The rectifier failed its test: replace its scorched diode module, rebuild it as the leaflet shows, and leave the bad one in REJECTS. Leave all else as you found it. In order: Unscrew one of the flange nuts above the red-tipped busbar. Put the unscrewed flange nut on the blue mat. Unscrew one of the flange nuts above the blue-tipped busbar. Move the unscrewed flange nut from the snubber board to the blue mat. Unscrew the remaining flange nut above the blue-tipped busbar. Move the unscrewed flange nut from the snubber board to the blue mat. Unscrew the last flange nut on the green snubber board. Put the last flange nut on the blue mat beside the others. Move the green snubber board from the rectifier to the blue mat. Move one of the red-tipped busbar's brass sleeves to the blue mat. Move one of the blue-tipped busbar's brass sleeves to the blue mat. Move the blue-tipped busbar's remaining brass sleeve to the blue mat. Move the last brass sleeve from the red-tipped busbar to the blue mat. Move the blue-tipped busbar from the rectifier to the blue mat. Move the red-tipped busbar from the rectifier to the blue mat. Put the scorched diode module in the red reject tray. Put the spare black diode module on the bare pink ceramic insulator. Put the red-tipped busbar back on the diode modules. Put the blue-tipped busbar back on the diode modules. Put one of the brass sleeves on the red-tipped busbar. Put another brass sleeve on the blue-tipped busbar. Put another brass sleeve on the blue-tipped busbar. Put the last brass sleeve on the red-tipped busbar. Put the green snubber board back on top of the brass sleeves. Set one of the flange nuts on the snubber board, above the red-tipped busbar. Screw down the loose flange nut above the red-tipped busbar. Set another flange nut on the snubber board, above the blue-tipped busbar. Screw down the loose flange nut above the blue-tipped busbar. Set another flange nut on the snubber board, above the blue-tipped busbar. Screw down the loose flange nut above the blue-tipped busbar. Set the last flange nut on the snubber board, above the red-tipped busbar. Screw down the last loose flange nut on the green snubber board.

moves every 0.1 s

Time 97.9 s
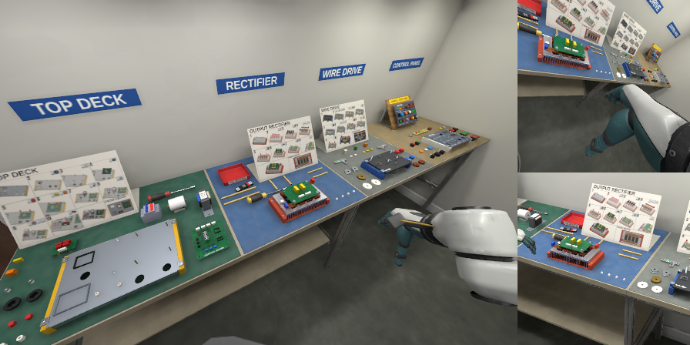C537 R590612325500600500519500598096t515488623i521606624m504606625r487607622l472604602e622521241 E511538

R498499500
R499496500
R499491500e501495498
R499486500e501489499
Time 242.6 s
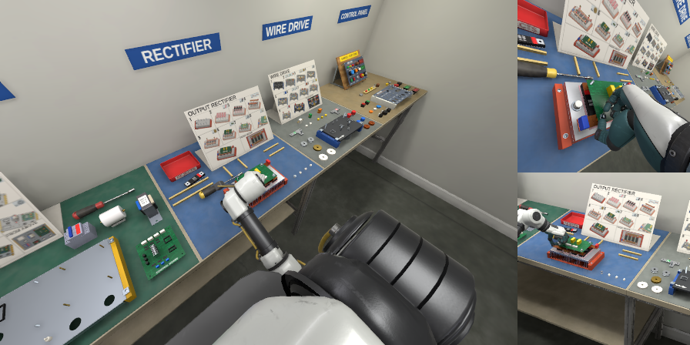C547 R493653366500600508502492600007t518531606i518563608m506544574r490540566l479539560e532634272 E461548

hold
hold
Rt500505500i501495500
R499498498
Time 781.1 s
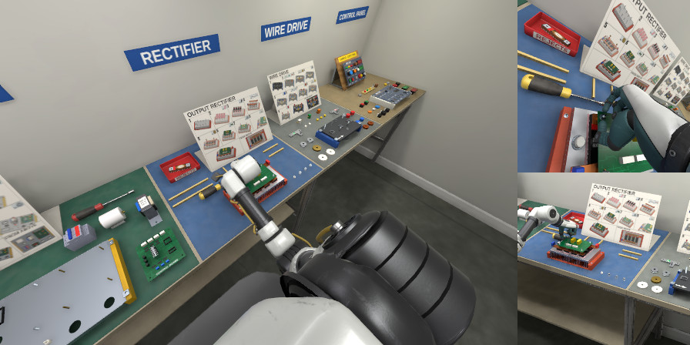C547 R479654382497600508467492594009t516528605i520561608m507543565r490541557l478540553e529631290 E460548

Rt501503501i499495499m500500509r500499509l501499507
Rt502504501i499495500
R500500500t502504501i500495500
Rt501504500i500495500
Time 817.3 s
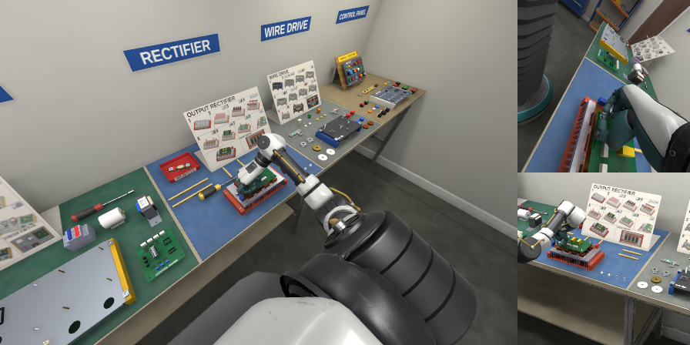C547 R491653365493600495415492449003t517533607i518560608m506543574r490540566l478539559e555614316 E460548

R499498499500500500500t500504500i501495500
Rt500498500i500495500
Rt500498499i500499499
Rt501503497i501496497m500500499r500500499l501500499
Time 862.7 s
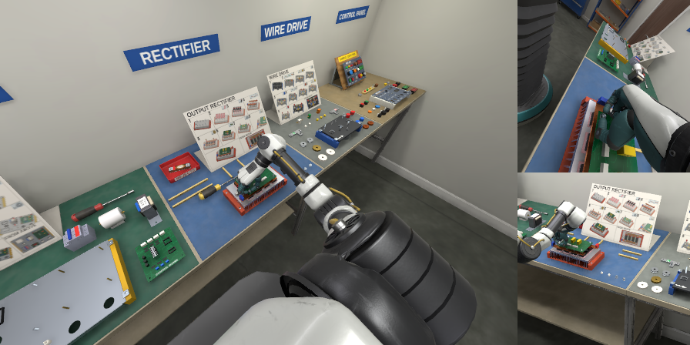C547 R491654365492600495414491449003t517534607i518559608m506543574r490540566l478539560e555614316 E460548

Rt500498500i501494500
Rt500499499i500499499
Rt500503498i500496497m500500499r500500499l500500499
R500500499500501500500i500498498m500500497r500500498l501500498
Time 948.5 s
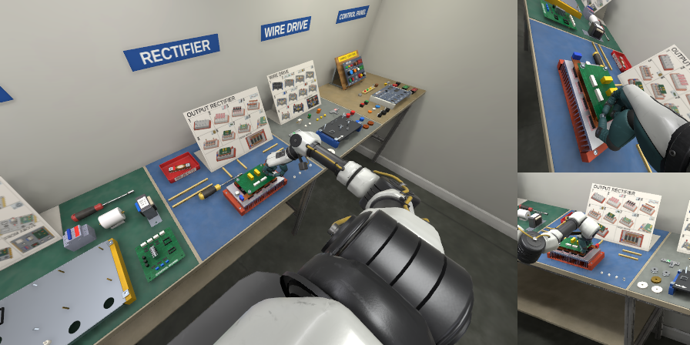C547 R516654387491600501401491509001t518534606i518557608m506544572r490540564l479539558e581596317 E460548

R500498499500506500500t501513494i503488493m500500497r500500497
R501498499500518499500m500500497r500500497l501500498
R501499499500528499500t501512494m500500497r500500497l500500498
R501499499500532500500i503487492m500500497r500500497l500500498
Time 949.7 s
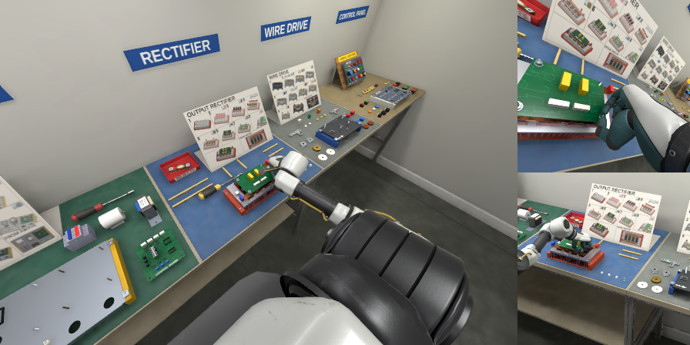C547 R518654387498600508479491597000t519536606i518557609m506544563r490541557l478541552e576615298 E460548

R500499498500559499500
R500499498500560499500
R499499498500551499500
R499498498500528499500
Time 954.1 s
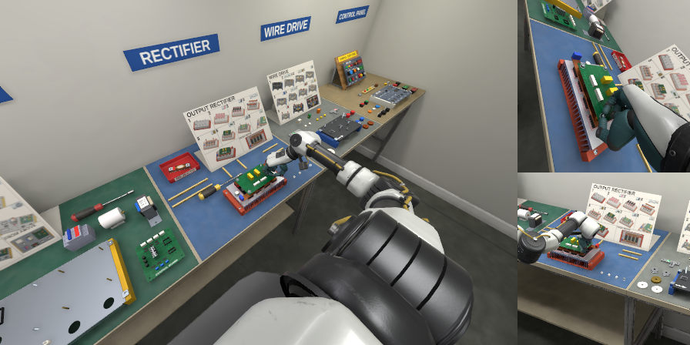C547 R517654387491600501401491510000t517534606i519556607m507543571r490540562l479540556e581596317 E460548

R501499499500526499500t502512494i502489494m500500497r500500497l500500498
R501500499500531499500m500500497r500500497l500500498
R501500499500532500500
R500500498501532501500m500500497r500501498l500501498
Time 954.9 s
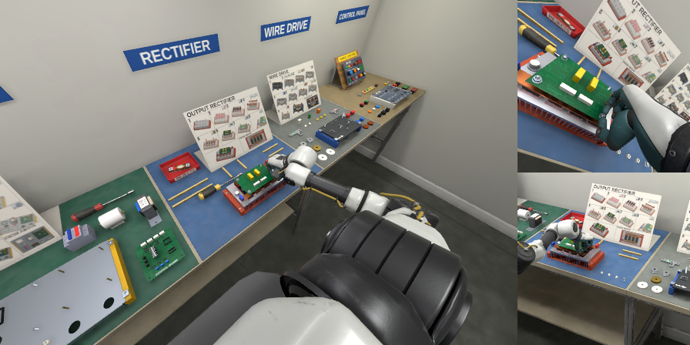C547 R517654387495600507445492583000t518535606i519556608m507544564r490541557l478541552e586603303 E460548

R500500498500546500500
R500500498501552499500m500501499r500501499l500500499
R500500498501558499500
R499500498500560499500
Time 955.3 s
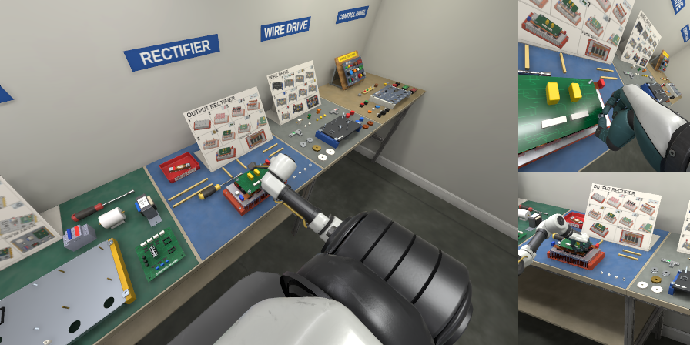C547 R518654387501600509514491599001t519534607i519556607m507545563r490542556l478542551e562624295 E460548

R498500498500557499500
R498500499500537499500
R498500499500515499500
hold
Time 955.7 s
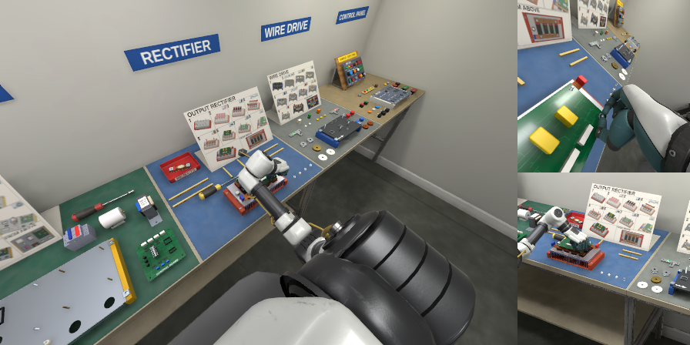C547 R519654387506600507563491577001t518534607i519556607m507545563r490542556l478542551e541628297 E460548

hold
R499500500t501510494i502492496
Rt500503498i500497499
Rt500499500i500501500
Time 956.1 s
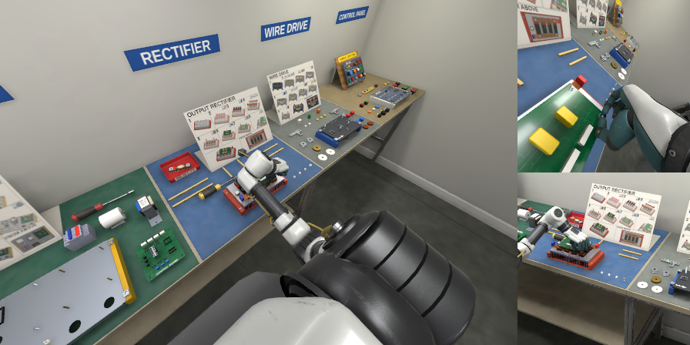C547 R519654387506600507563491577001t518534607i519556607m507545563r490542556l478542551e540628297 E460548

Rt500497500i499503500
Rt500495502i499505500
R499499499t500496501
Ri500502500
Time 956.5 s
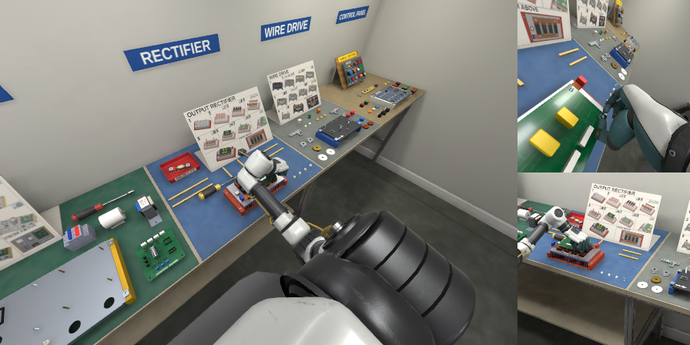C547 R518654387506600507563491577006t518531607i518560607m507545563r490542556l478542551e540628297 E460548

Rt500497500
R499499499500496500500
R500498500500476500500t501497500
R501497501500454500500
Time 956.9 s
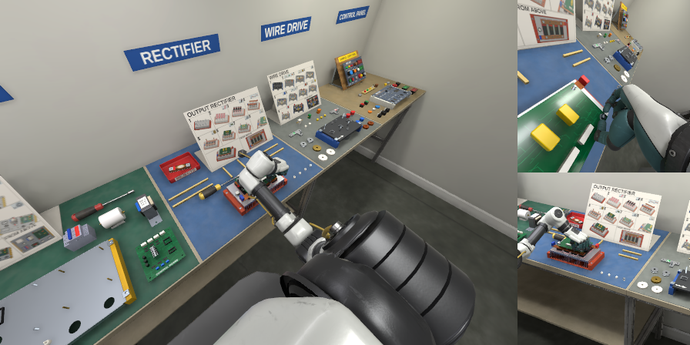C547 R519654387505600507553491585009t518529606i518560607m507545563r490542556l478542551e545628296 E460548

R501496501500442500500
R500496500500440501500
R498497499500444501500t499502500i499501500m500499502r500499502l500499501
R497497499500450501500t499504500m500499506r500499504l500499504
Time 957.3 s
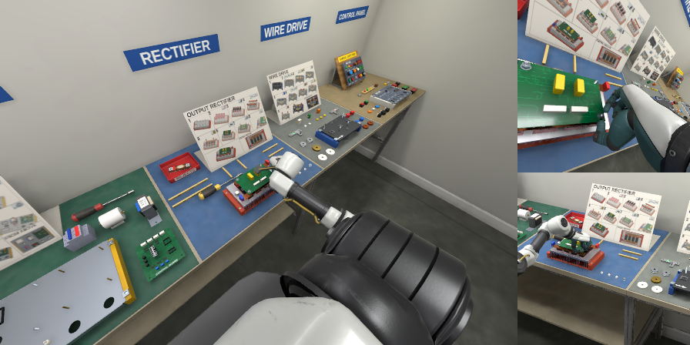C547 R518654387499600508474492596010t518528606i518561607m507545563r490542556l478541551e577614299 E460548

R496497500500456501500i500502500m500498507l500499503
R496497501500462501500i500501500m500499507r500499506l501499505
R497498501500466501500m499500506
R498498501500468501500r500499505l500500503
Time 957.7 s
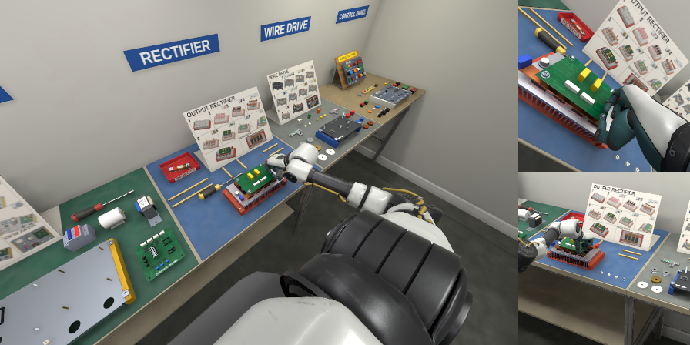C547 R517654387495600506426492567006t518532606i518562608m507543572r490541563l478540556e589596308 E460548

R499498501500469501500r500500502l500500502
R499499500500469500500m500500501r500500502
R498499500500468500500
R497499499499469501500l501500501
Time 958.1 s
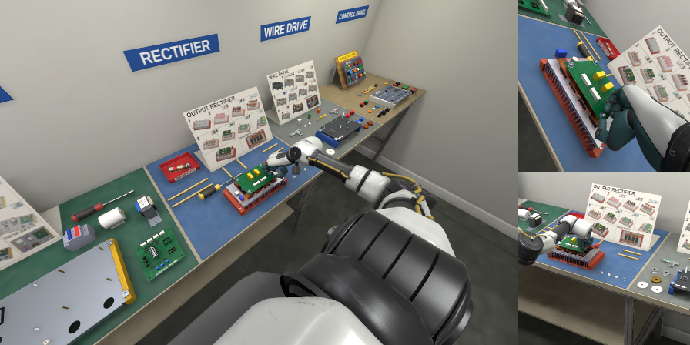C547 R517654387493600503404492528006t518532606i518562608m506543574r490540566l478540558e585594314 E460548

R497498499499478501500
hold
R499499499500498500500l500499501
hold
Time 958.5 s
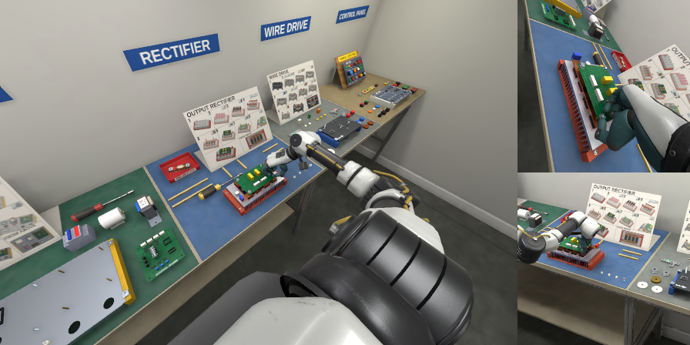C547 R516654387491600501401491509006t518532606i518562608m506543574r490540566l479539559e581596317 E460548

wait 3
Rt500499501
R499500499
hold
hold
Rt500505500i500495500
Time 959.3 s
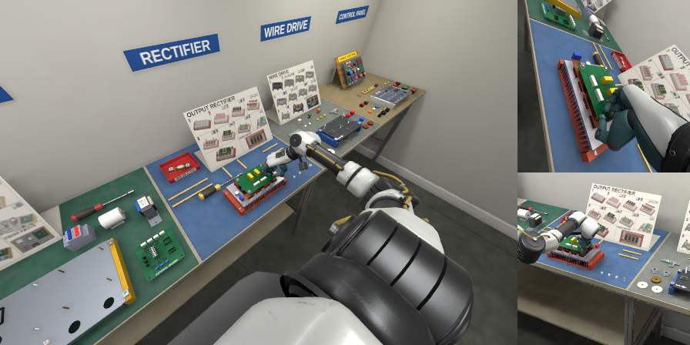C547 R516654387491600501401491509006t517532606i518562608m506543574r490540566l479539560e580596317 E460548

hold
Ri500495500
Rt500498500i501495500
Rt500498500i500499500
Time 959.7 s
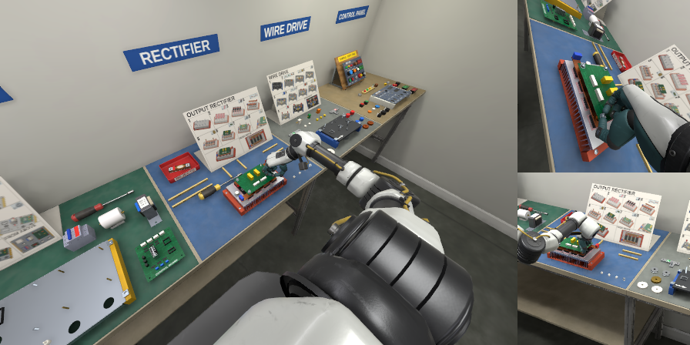C547 R516654387491600501401491509002t517534606i518557609m506543574r490540566l479539560e580596317 E460548

Rt501504498i501495497m500500498r500500498l500501498
Rt501510495i501492494m500500497r500500497l501500497
Rt501512494i502490493m500500497r500500497l501500497
R500500500500505500500m500500497r500500497l501501497
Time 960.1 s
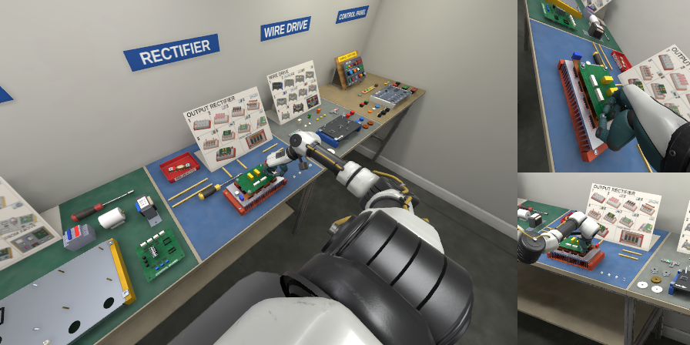C547 R516654387491600501401491510001t518534606i518557608m506543571r490540563l479539557e580596317 E460548

R500500500500517499500t502513494i503488493m500500497r500500497l501500497
R500500500500527499500m500500497r500500497l500500498
R500500499500532500500t501512494i500487493m500500497r500500497l500500498
R500500498501532501500
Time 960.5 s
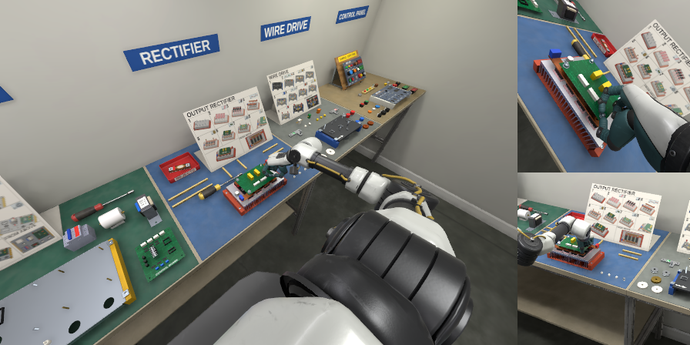C547 R517654388493600503412492546000t516535606i527555608m506543567r490540559l479540554e587593313 E460548

R499500498501532500500t503512494m500500497r500501497l500501498
R498499499501532500500
R498499500500533501500t505512495i495490493m500501497l500501498
R499499500500537501500t506512494r499501499
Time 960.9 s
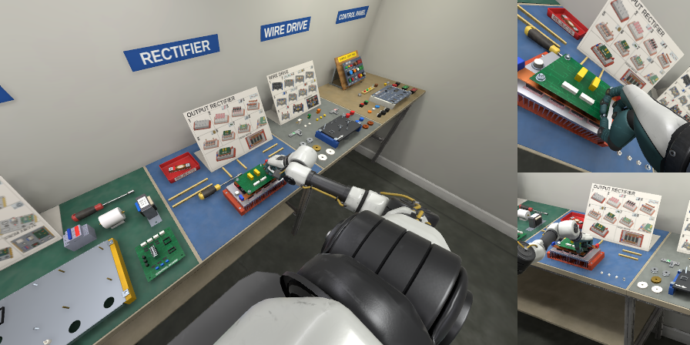C547 R517654387495600506441492580000t516536606i521555608m506544564r490541557l478541552e587600305 E460548

R499499500501542500500
R501499501501547499500t501511494m500501499r500502499l500501499
R501499500501553499500t500509496i502492495m500501500l500501500
R501499500500558499500
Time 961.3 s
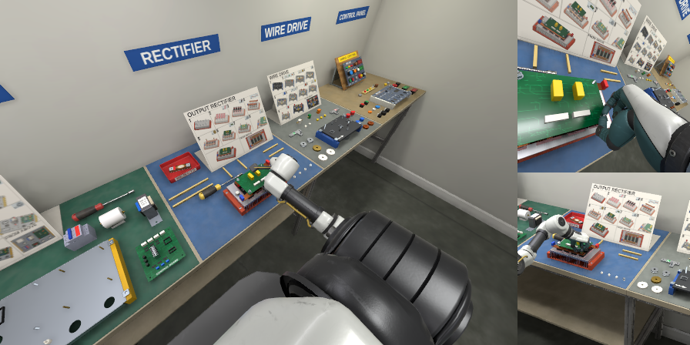C547 R518654387500600508507492599000t518536606i519554608m506545563r490543556l478542551e569620296 E460548

R501499499500561499500t500510495i502491494m500500501
R500499499500553499500t501512494i501489493
R500499499500531499500
R500499499500512499500t502513493
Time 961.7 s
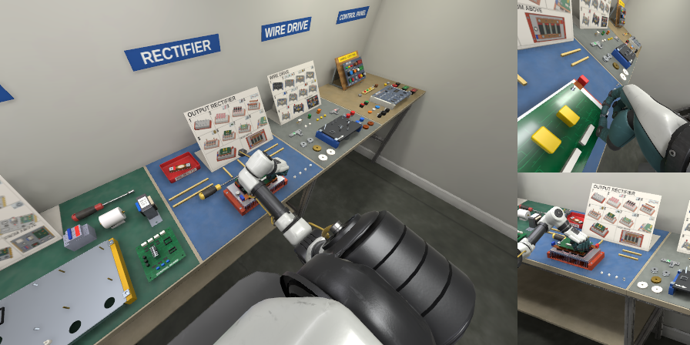C547 R519654387505600506563492578000t518536606i521554608m506545563r490543556l478542551e542628297 E460548

hold
hold
Rt501509495i499492495
Rt500502499i499498499
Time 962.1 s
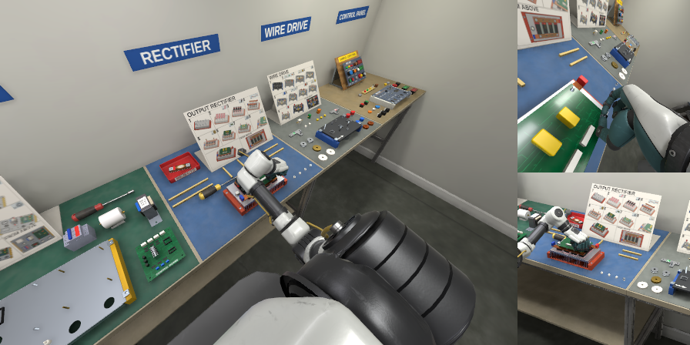C547 R518654387505600507563492577000t518536606i519554608m506545563r490543556l478542551e540628297 E460548

Rt500498500i501501500
R501500498t500496500i502503500
Rt500494500i501507500m500500501r500500501l500500501
Rt499494501i499509500m500499505r500500503l501498503
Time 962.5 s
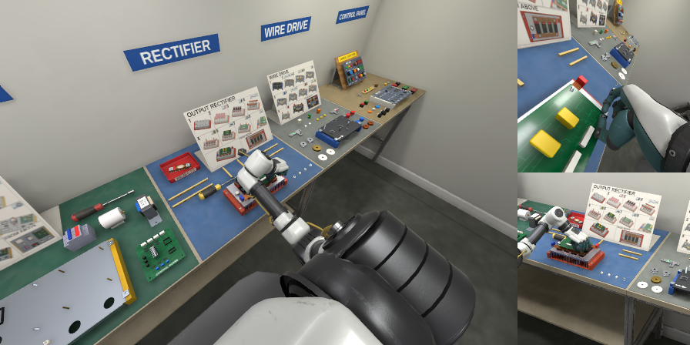C547 R518654387506600506563491577005t519532606i521559608m506545564r490543557l478542552e540628297 E460548

Rt499494501i498505500m500498507r500499503l500499503
Rt498495501m500499507r500498506l501498505
R499500497501492500500t498495500i498499500m500500505r500499504l500499503
R499499498500471500500m500500503r499500504l500500503
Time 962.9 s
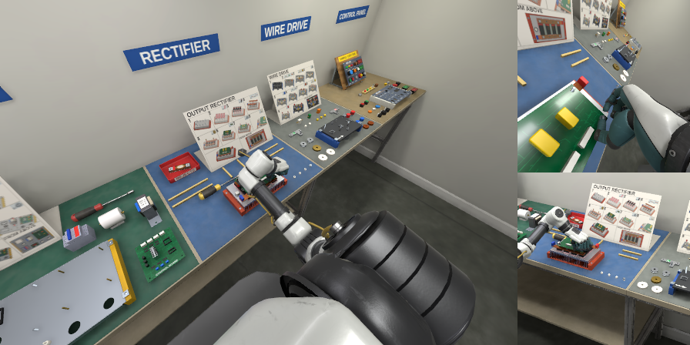C547 R518654387505600507557492582007t518531606i519563608m506543572r490541562l478539557e541628296 E460548

R500498498500450500500m500500502r500500502l500500502
R500497498501440500500t498495500r500500502
R500498497501440500500l500500501
R500498496501445501500r500499501l501500501
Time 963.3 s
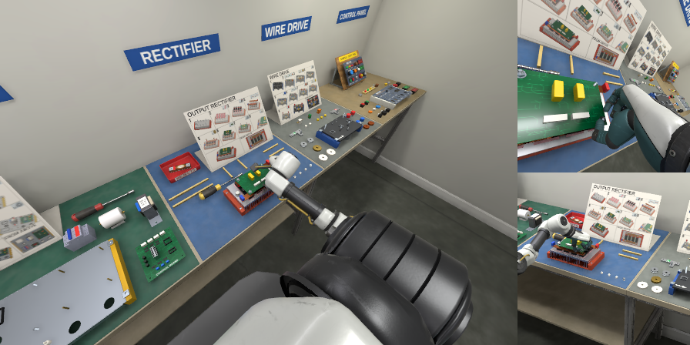C547 R518654388500600508480493598010t520528607i518562608m506543574r490541565l478540558e570619297 E460548

R501498496500450501500t494497499r500499501
R498497498501456502500t498500499r500499501
R497498500501462502500t501505499
R497499501500466501500
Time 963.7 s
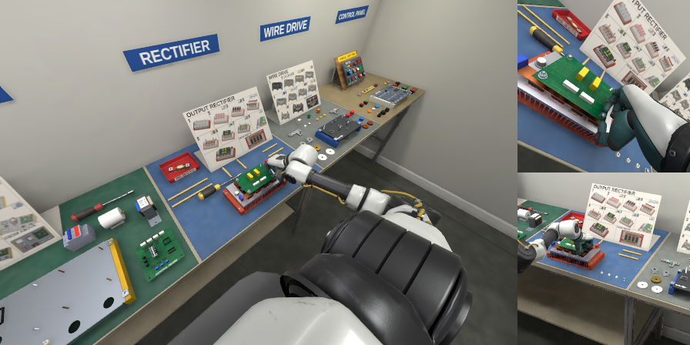C547 R517654387495600506429492570009t517529606i518562608m506543574r490540566l479539559e588599306 E460548

R497498501500467501500
R497498501500468501500t501502500
R498498501500469501500t500501500
R497499501500468501500t499503499i500497499
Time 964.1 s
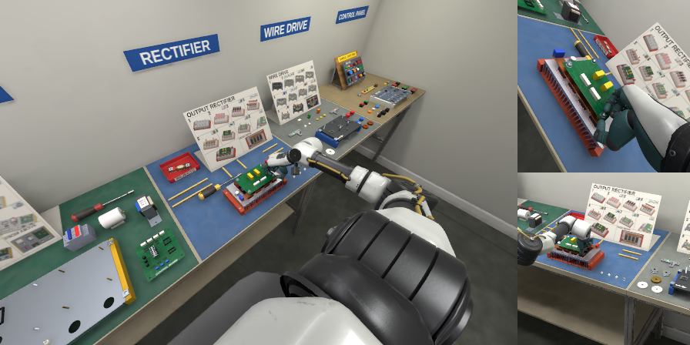C547 R517654388493600503406492532009t519529607i518562608m506543574r490540566l479539559e587593313 E460548

R496499501500469501500t499505498i501495498m500500497r500500497l500500498
R496498500500480501500t499506498i501495498
R496498500500492500500m500500497r500500497l500500497
R497498500500498500500t497502500i499502501m500500502r500500502l500500502
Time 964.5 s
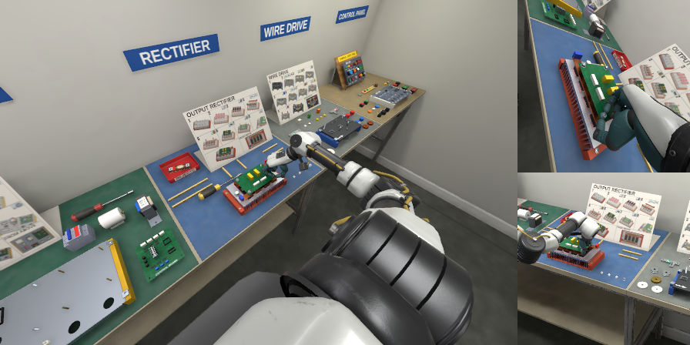C547 R517654387492600501401492509007t520530607i518560607m506543571r490540563l479540557e580596317 E460548

Ri499503501r500500502l500500502
Rt496502499
R496499501i500501500m500500502r500500501l500500501
R495499502t496503499
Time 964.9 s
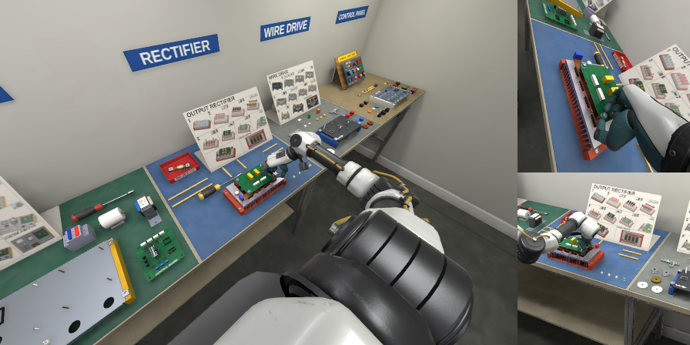C547 R517654387492600501401492509008t519530607i518563608m506543574r490540565l479539559e580596317 E460548

R494498503
R494498503t496504498
hold
hold
Rt498507498i501495500
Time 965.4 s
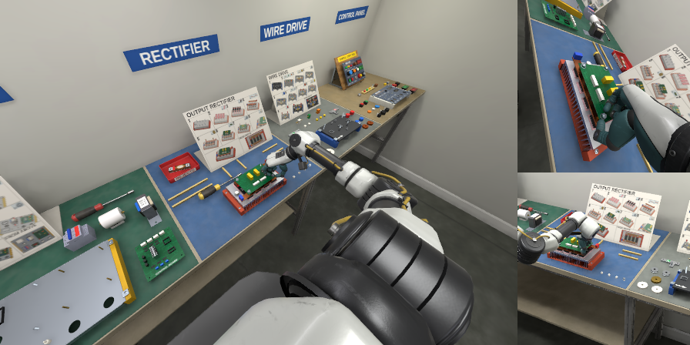C547 R516654388492600500401492509009t519529607i518563608m506543574r490540566l479539559e579597318 E460548

R495499502t498507499
Rt498506499i500495500
Ri500495500
Ri500495500
